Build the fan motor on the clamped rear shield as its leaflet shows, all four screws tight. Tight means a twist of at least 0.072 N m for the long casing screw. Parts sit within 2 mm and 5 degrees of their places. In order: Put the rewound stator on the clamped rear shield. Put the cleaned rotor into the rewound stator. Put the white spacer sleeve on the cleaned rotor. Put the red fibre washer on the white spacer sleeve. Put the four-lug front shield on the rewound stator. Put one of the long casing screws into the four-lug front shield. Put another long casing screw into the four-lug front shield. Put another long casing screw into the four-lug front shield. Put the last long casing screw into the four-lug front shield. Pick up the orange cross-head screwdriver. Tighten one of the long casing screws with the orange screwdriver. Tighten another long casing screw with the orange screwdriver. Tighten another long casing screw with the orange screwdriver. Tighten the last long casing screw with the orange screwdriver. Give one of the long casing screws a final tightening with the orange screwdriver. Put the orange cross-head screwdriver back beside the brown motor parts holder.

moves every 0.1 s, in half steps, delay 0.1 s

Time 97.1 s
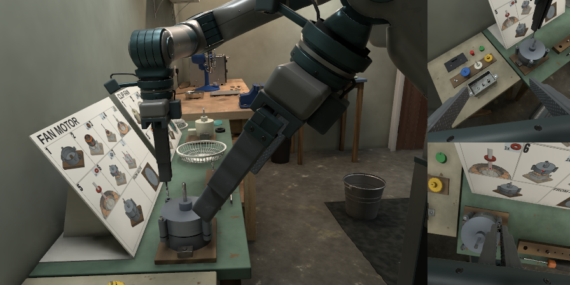C518 R469566406500600500499500600008e492490488 L501542341449582527548500588128e593545303

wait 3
R501500501
R501502501
R503504503
R503506503
R503510503
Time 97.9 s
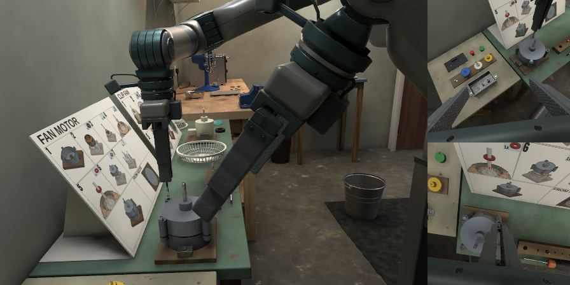C518 R469567406500600500499500600008e493491488 L501542341449582527548500588128e593545303

R501512501
R501512501
R501512501
R501512501
R501512501
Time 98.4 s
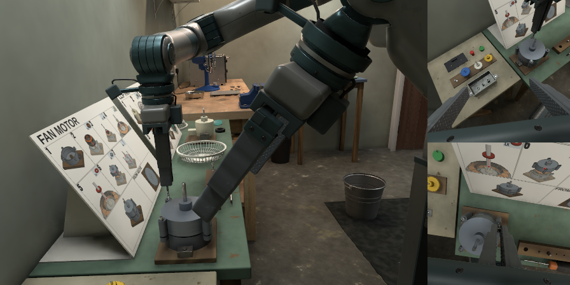C518 R469569406500600500499500600008e493492488 L501542341449582527548500588128e593545303

R501512501
R501512501
R503512500
R503512500
R503514500
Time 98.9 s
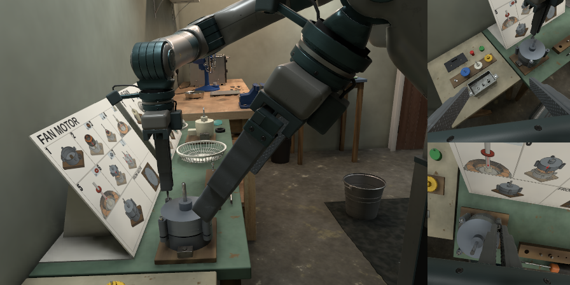C518 R469572406500600500499500600008e494493487 L501542341449582527548500588128e593545303

R501514501
R501512501
R501512501
R501512501
R501512501
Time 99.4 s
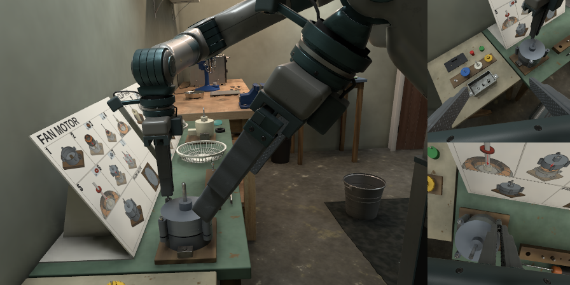C518 R469575406500600500499500600008e494495487 L501542341449582527548500588128e593545303

R501512501
R501510501
hold
R501504501
R501498501
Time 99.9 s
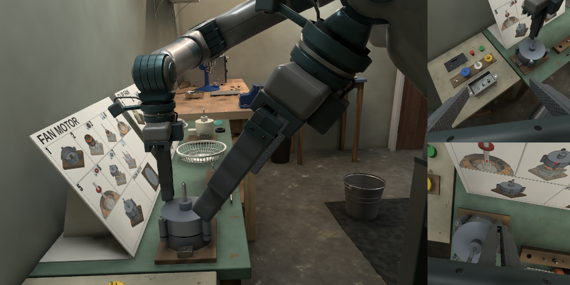C518 R469578406500600500499500600008e495496487 L501542341449582527548500588128e593545303

hold
hold
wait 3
R501498501500500500514
R501498501500500500509
hold
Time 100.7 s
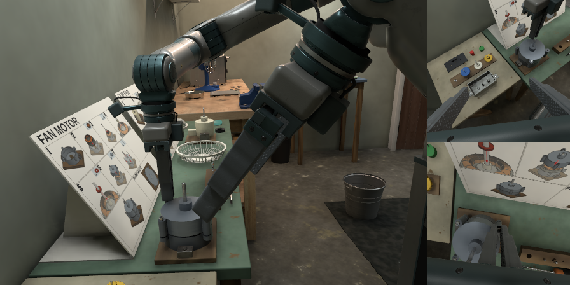C518 R469578406500600500499500600019e495496487 L501542341449582527548500588128e593545303

hold
R503496503
R503488503
R503478503
R504464507
R508458520
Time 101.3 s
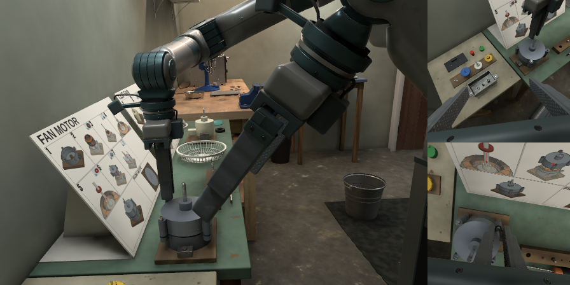C518 R469576406500600500499500600017e494496487 L501542341449582527548500588128e593545303

R515458543500502500500
R523468571
R533484599500504500500
R539500621
R544512635500504500500
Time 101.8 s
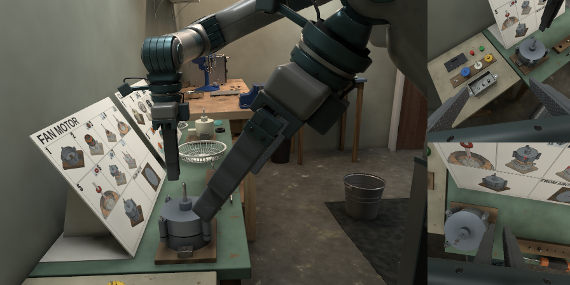C518 R473569418499600500501500600017e495492497 L501542341449582528548500588128e593545303

R545516642
R547516644499504499500
R548518645500504497500
R548518645e568480625
R547518644501504499500e572476618
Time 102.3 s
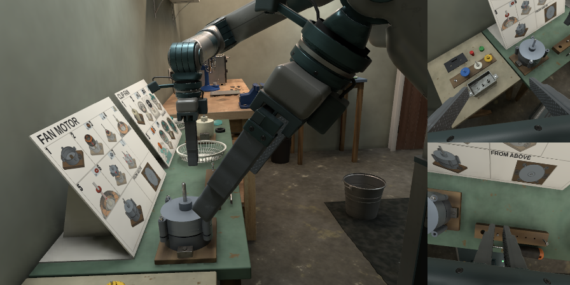C518 R482573446500600499503501600017e506492525 L501542342449582527548500588128e593545303

R547520641e575470613
R545522632501504499500
R540524615
R531522591500504500500
R523520561
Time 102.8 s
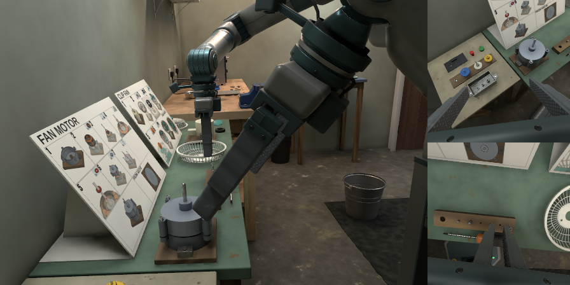C518 R491577473500600500506500600017e522486547 L501542342449582527548500588128e593545303

R512516535
R508510515
hold
hold
hold
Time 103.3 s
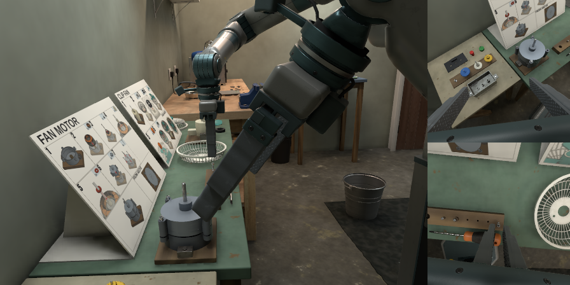C518 R493580479500600500507500600017e527485553 L501542342449582527548500588128e593545303

hold
hold
R501498499
R500498497
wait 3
R503502497
R503506497
R503516497
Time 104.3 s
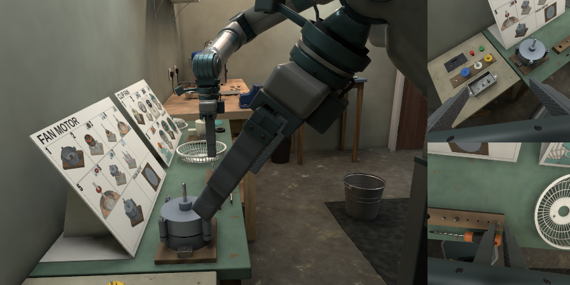C518 R493580479500600500507500600017e527486552 L501542342449582527548500588128e593545303

R501522499
R503528500
R503530500
R503526500
R503518500
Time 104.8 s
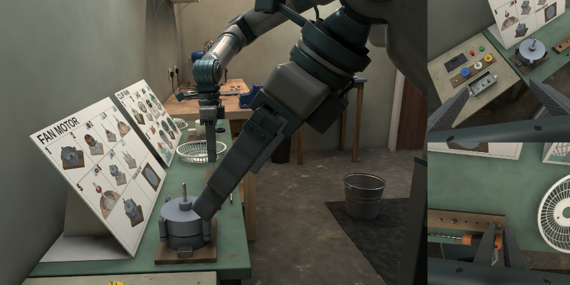C518 R493585479500600500507500600017e527488551 L501542342449582527548500588128e593545303

hold
hold
hold
hold
R501498499500498500483
hold
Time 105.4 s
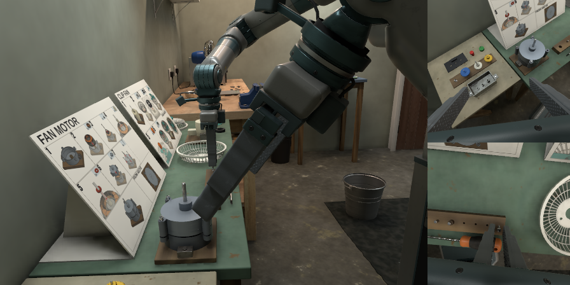C518 R493588479500600500507500600017e527489551 L501542342449582527548500588128e593545303

hold
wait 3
R501494499
R501486499
R501470499
R503452500
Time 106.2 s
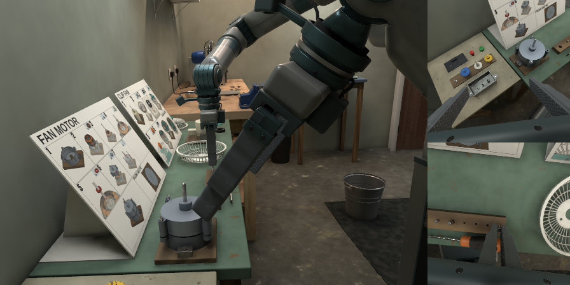C518 R493587479500600500506500600008e527489551 L501542342449582527548500588128e593545303

R502434496
R503422489e490468504
R502420469e475470490
R501426445e460482471
R500438414
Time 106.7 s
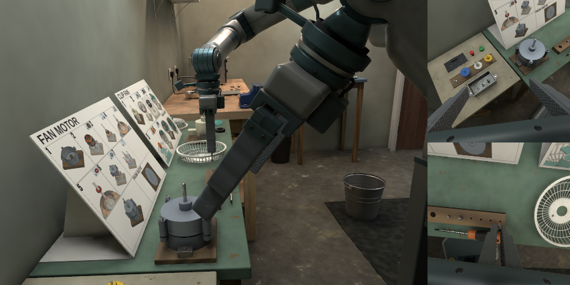C518 R493575478500600499506501600008e526484552 L501542342449582527548500588128e593545303

R500448387
R499458365
R500466354
R502476350e417528370
R500482349e423526362
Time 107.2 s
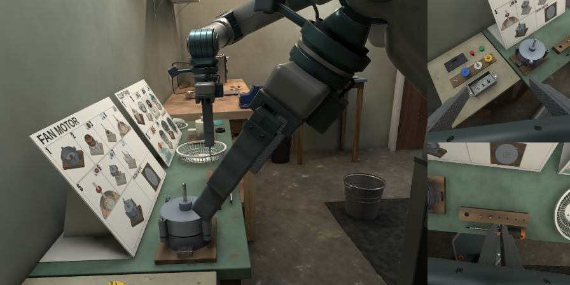C518 R492565455500600500506500600008e513486537 L501542342449582527548500588128e593545303

R500490349e430522358
R499496347
R500500351
R500502360
R500506381
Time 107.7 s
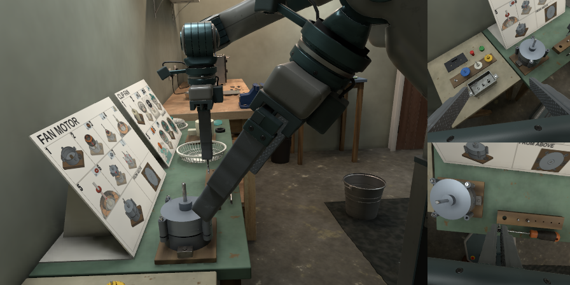C518 R491563425501600500506500600008e498491509 L501542341449582527548500588128e593545303

R500510408
R502512439
R502512469499502501500
R502508487
hold
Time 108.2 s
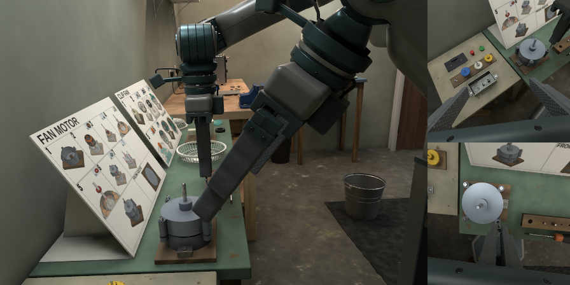C518 R491565406500600500506500600008e495495491 L501542341449582527548500588128e593545303

hold
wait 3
R503500503
R501500504
hold
hold
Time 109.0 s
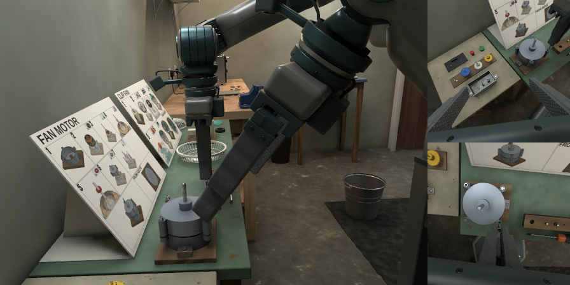C518 R491566406500600500507500600008e495495491 L501542341449582527548500588128e593545303

R503498503
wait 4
R501500501
R503502500
R504506502
R504510502
R503512503
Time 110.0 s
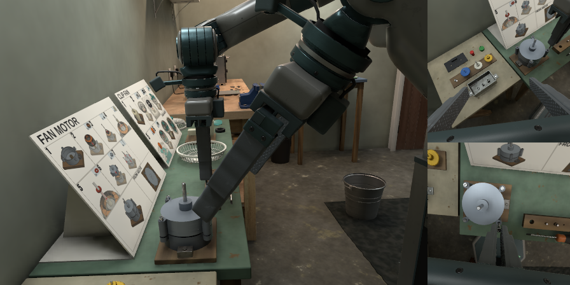C518 R491567406500600500507500600008e495496491 L501542341449582527548500588128e593545303

R501512501
R501512501
R501512501
R501512501
R501512501
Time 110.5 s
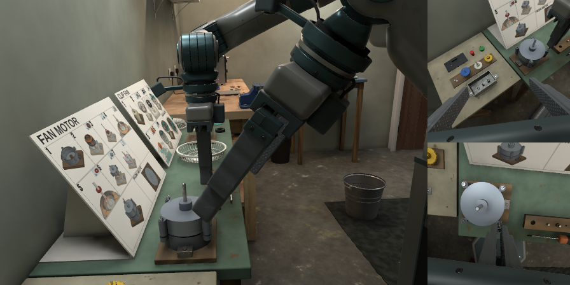C518 R491569406500600500507500600008e496497491 L501542341449582527548500588128e593545303

R501512501
R501512501
R501512501
R501512501
R501512501
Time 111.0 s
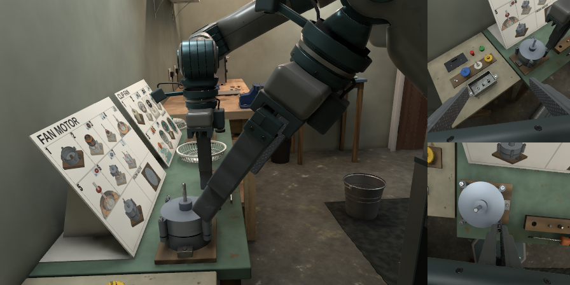C518 R491572406500600500507500600008e496499491 L501542341449582527548500588128e593545303

R501512501
R501514501
R501514501
R501512501
R501512501
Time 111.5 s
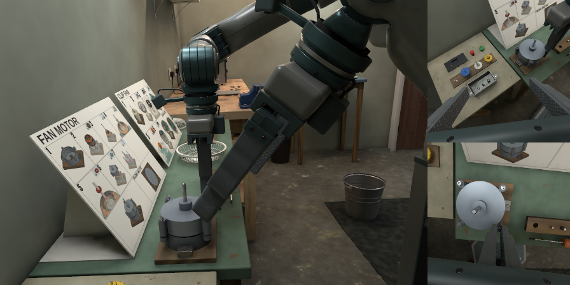C518 R491575406500600500507500600008e497500491 L501542341449582527548500588128e593545303

R501510501
R501510501
hold
hold
R501498501
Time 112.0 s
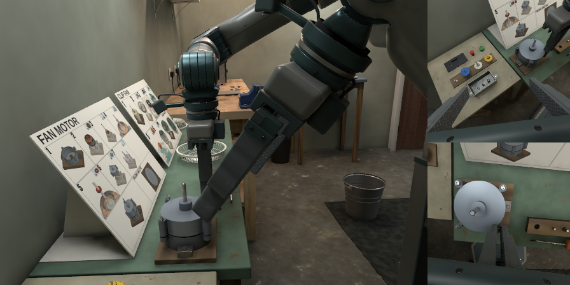C518 R491577406500600500507500600008e498501490 L501542341449582527548500588128e593545303

hold
hold
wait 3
R501498501500500500514 L502502514500504500460e496492487
R503496503500500500509 L501508531500508500460e497482473
R504490502 L503516560497516500460e489474461
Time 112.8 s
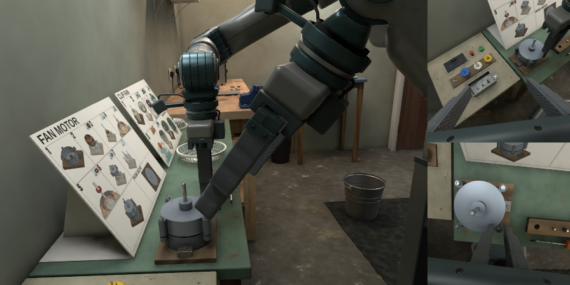C518 R491577406500600500507500600022e498501490 L501542342450582528549500587102e593545302

R503482503 L503524587497524500460e478480479
R503466506497496503500 L504534615496532498460
R499454514496492504500 L506542635497538497478
R500442533491482508500 L504544647497542497500
R499438552487470512500 L505546652497544497500
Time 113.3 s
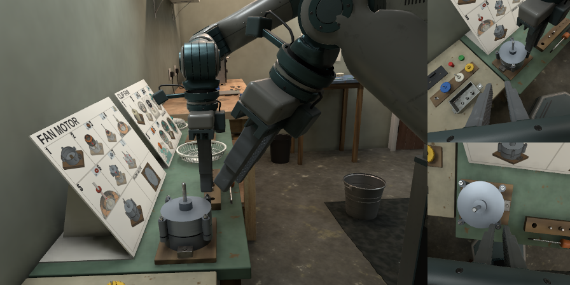C518 R491572407499600498504502600017e497499492 L501549362457583535564502577027e589543301

R498440578479454519500 L505544652496544498500e444520575
R497446598473440524500 L507546650496542498500e444520581
R497450613469432528500 L508544652496542498500e442516585
R501452620466426531538 L507544650496542498500e441510583
R503450622464426532500 L507544650497544497500e439506585
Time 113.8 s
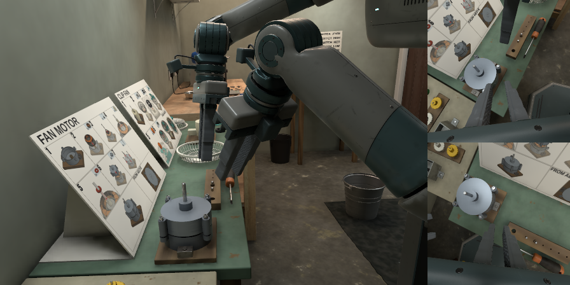C518 R490561424487597480467515593017e502491518 L502559392470585543584502554027e578547316

R503452619466426531500 L507544645497542497500e441502583
R503454611469430528500e627416663 L506542632497540497500e444498581
R504456599470436527500e620418632 L506538619496536498500e450496575
R504460588473442524500 L505534606497532500500e454492571
R505464580475448523500 L505530598499528499500e460492566
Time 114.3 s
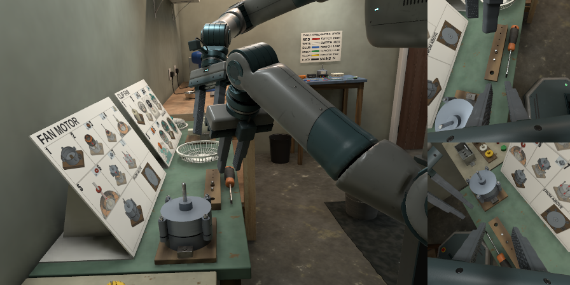C518 R491552447486586452424522561055e527476555 L503568421485587547596502528027e567548332

R503466575478452520500 L506528589499526499500e463490563
R504466572478454520500 L506526584499526499500e464490562
R505468571479456519500 L506528578499524499500
R505468571478456520500 L505528574499522499500
R508468571478456520500 L502528568497520500500
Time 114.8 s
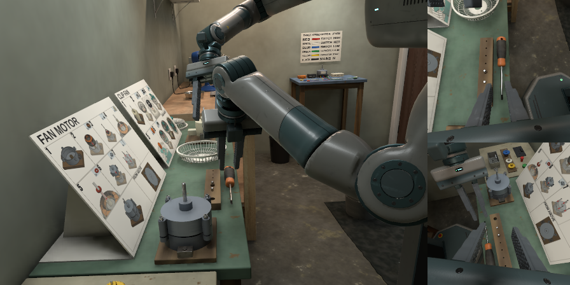C518 R491546463493576435406516530055e545467569 L504574439495588547600500510027e560546345

R508466574478452520500e546494521 L504534561499518501500
R510464580476448522500 L503538557499518501500
R511464574478452520500 L504540543500514500500
R508468560481462517500 L503534527
R507478537487474512500 L502524511
